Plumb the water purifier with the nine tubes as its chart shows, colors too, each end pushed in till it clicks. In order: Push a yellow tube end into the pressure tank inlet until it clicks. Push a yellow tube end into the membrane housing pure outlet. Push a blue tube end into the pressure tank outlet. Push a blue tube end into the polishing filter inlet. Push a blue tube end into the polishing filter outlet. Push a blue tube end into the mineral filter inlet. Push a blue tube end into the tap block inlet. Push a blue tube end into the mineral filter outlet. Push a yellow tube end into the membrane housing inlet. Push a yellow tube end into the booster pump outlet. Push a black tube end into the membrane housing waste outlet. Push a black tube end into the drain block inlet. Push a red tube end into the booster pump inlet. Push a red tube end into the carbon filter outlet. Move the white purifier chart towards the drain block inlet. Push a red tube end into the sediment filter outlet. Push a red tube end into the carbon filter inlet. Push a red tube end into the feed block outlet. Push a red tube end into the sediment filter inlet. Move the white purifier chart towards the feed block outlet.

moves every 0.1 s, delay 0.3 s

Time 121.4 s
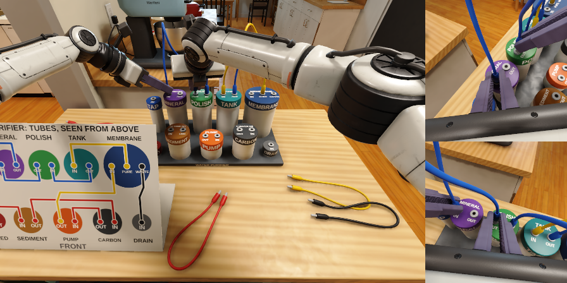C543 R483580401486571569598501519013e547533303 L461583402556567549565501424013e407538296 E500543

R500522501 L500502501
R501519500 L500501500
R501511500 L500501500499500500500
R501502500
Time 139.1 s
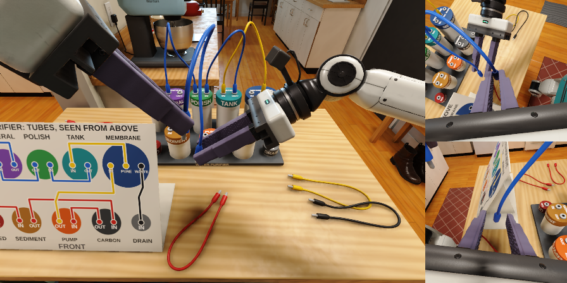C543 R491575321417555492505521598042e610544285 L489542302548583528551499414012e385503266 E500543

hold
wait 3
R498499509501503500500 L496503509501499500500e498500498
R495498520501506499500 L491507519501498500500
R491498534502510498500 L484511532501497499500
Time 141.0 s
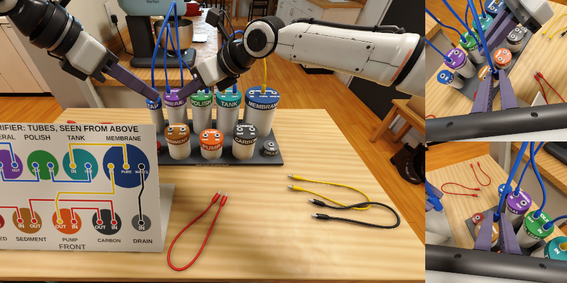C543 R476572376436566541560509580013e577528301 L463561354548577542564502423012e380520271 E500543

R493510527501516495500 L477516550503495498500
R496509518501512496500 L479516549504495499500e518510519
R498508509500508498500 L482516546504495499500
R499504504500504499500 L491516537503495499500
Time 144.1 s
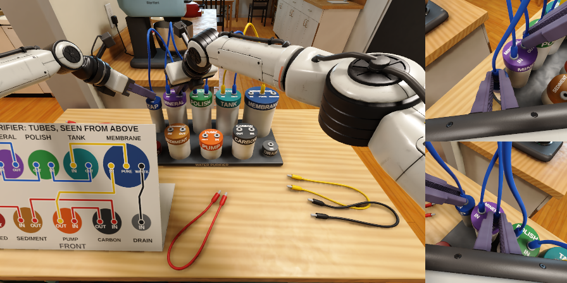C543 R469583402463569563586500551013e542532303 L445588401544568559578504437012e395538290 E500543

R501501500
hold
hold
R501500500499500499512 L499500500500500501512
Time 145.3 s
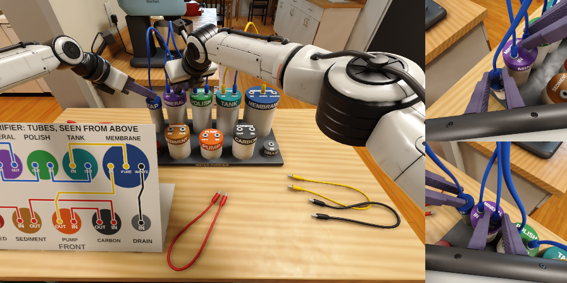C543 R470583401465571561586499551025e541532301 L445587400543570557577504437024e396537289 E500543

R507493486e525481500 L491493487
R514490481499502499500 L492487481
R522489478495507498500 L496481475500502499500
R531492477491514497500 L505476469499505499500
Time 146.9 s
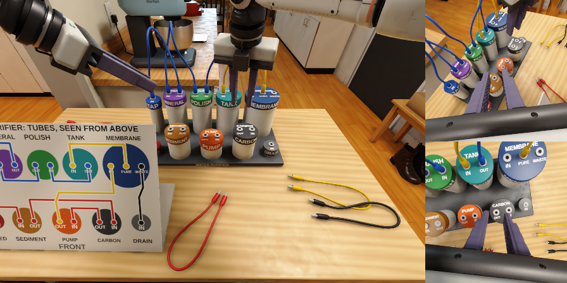C543 R520577369506598516593500464031e562512299 L464553351558569543558503418024e377522267 E500543

R531524479487526513500 L529503451499508499500e499498497
R530524481489526514500 L529504451499509500500e500497499
R530523482490526515500 L528504452499509500500e502495501
R530523482491526516500 L524502459499507499500
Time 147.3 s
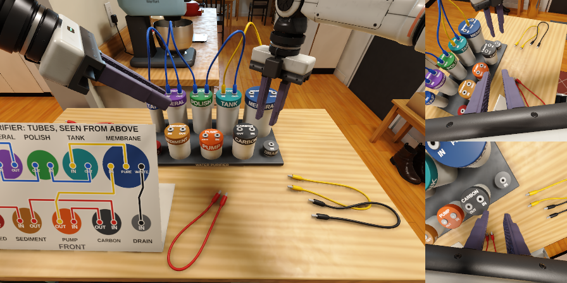C543 R536585359493599492571500430031e578518299 L477552330563570535547502412024e375520264 E500543

R530523483493526517500e552519469 L517502470499505499500
R529522485496525517500 L510502483499504500500
R528522487497525517500 L504501493
R523523490499526518500
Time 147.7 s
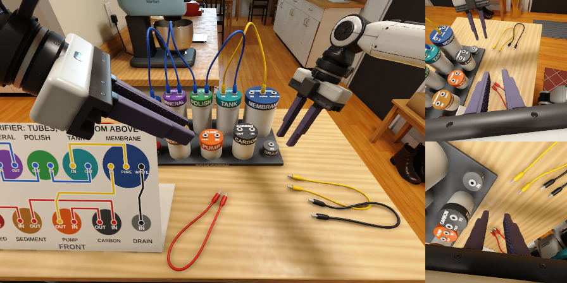C543 R549596351466593485538499408031e601527291 L489553310566570527537501407024e375519264 E500543

R515526495501525518500 L500500500
R508523499502521515500
R503517502502515510500
R500510502501509506500
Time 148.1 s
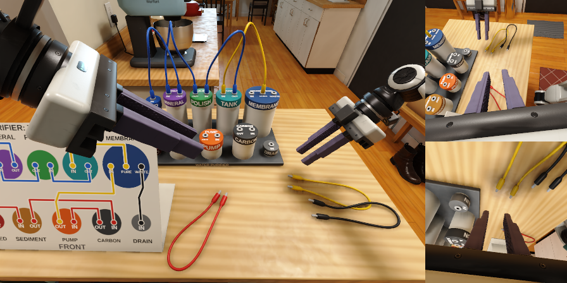C543 R561606345439579500499500400031e621536274 L492554305567570524534500406024e376518264 E500543

R500505501
hold
R500500500500500500500
hold
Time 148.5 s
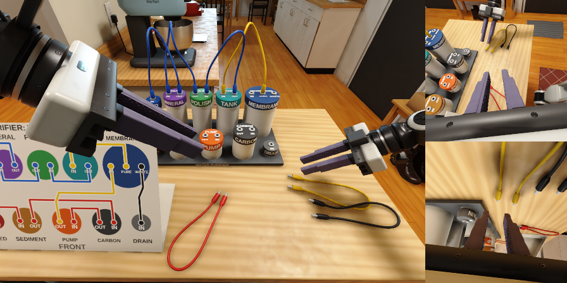C543 R563614345429568519474499403031e628543264 L492553305567570524534500406024e376518264 E500543

R500502500
R499507500
R498513500501499500500
R499519500e497505505
R499521499500499501500e496506506
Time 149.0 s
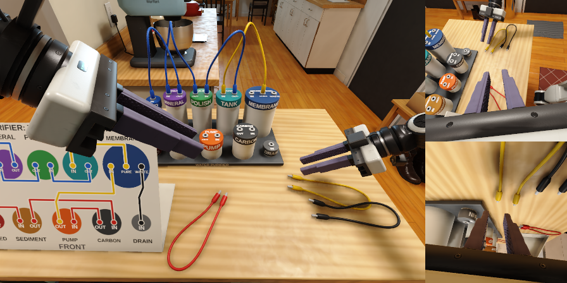C543 R563614345429568519474500403031e628543264 L492553305567570524534500406024e376518265 E500543

R499519500e496509505
R500516500e497510503
R500511500e499509499
R500507500 L500500500
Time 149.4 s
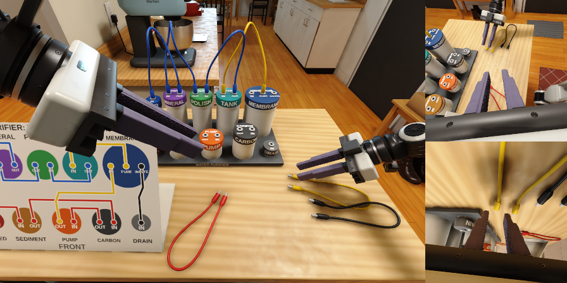C543 R563622345428567518476500403031e626546266 L492553305567570524534500406024e376518264 E500543

hold
hold
R500501500501500499469
hold
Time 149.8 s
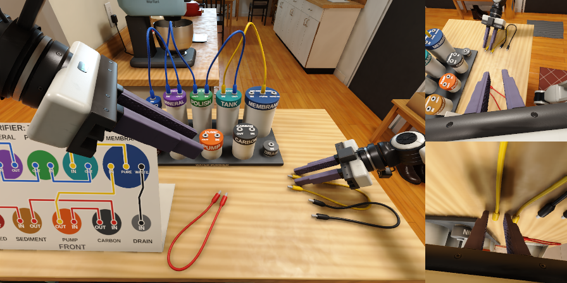C543 R562627345428567518476500403031e625550267 L492554305567570524534500406024e376518265 E500543

R501501500500500500500
R501501502
hold
hold
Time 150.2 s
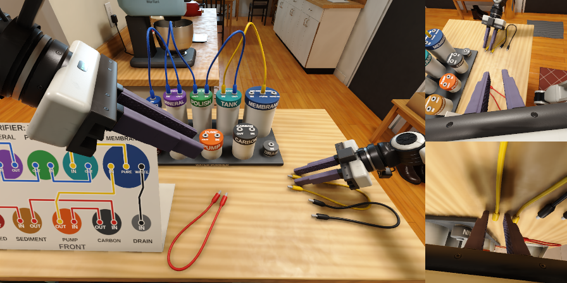C543 R562627345428567518476500403021e626550266 L492553305567570524534500406024e376518265 E500543

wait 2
R500495500500496498500 L501500504500503500532
R500488499499492496500 L502500509500507500500
R500476497498486493500 L503500514500512500500
R500465496499481490500 L504500516500515499500
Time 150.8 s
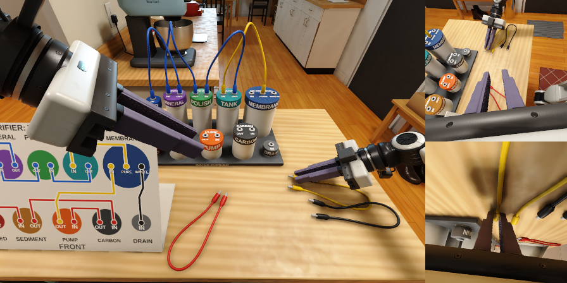C543 R563627345428567518476500403013e626550266 L492553305567570524534500406024e376518265 E500543

R502455496500478488500 L503500514500514499500
R503448496500477488500e484471521 L502500510500510500500
R503445496501477489500e482469522 L501499505
R503445496502477489500e481470519
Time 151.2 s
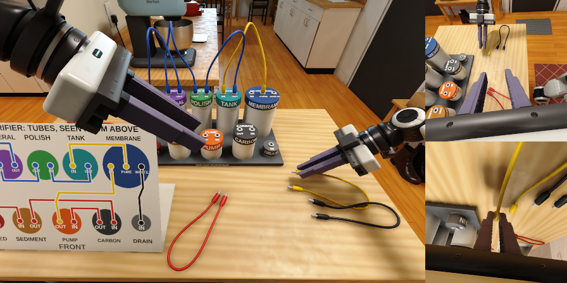C543 R563617344433574504496501400013e623544271 L493553310571570513518500402048e379521270 E500543

R502447496503478489500e480471518
R501451496504478489500e480472515
R499458494504477489500e481474510
R498465492505477490500
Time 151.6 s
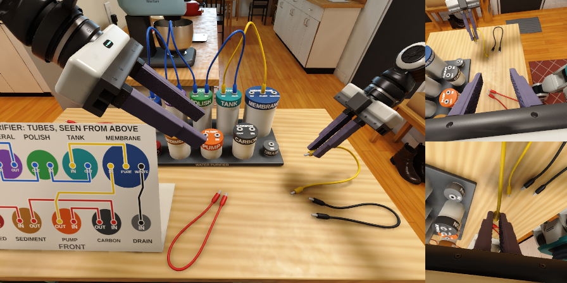C543 R564594342449585485530501405013e616531279 L494553313572570506509500400056e381522273 E500543

R496469492507478491500
R495470492508478491500
R495471492508478492500
R494472493508478493500
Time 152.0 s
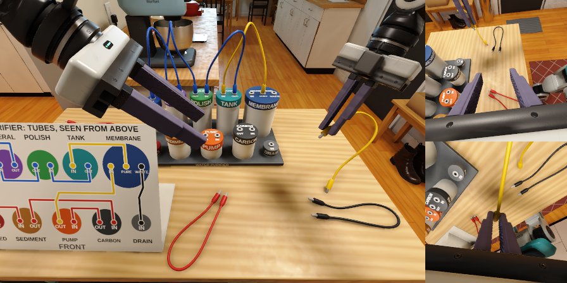C543 R564575340470593478560500420013e608520284 L494553313572570506509500400056e381522273 E500543

R492474491509478494500
R489476488510478494500e499482492
R486479486510478495500e501484490
R483481484510478497500e503488490
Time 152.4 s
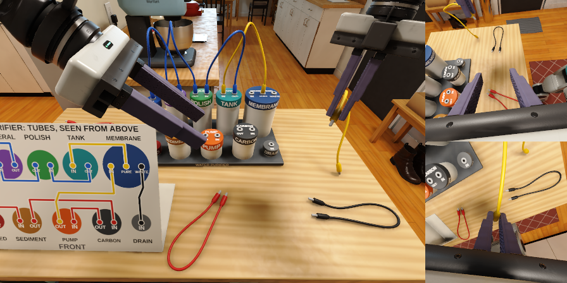C543 R562562336488598483584500445013e605512283 L494553313572570506509500400056e381522273 E500543

R482482484510478498500
R481481484511478499500
R480481483511478500500
R480481483511478500500
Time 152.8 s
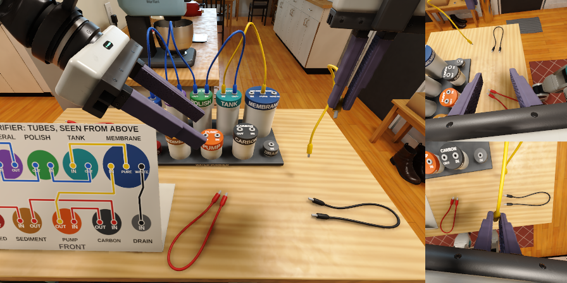C543 R556552330499600497597500477013e606506279 L494553313572570506509500400056e381522273 E500543

R480481484510478501500
R479481484510478503500
R478481483510478504500e507496488
R478481482510478504500
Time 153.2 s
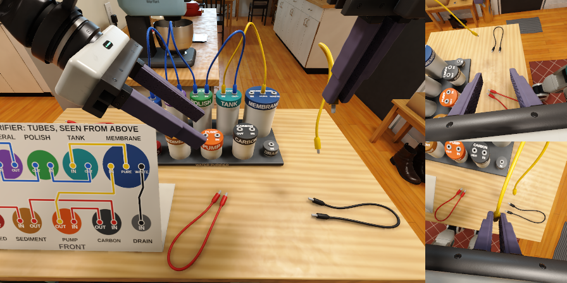C543 R548544323499599515599500511013e608503275 L494553313572570506509500400056e381522273 E500543

R478482482510478505500
R478485483509478506500
R479495483509478507500
R480505484508478508500
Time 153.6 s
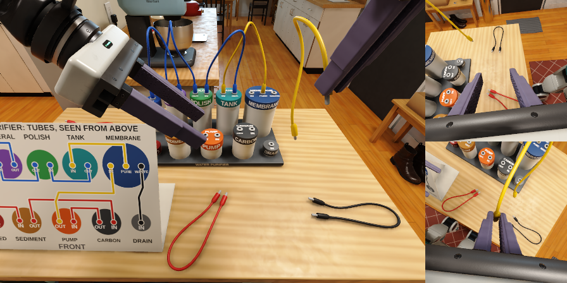C543 R538535315486595528590500544013e611501270 L494553313572570506509500400056e381522273 E500543

R482514485507478508500
R484519487506479508500
R487516490505484507500
R491510493503489505500e510513493
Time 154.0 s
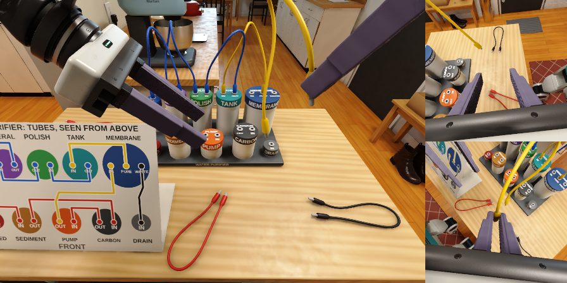C543 R529533307466588533570500571013e617506267 L494553313572570506509500400056e381522273 E500543

R496505496
R499502499500499501500
hold
hold
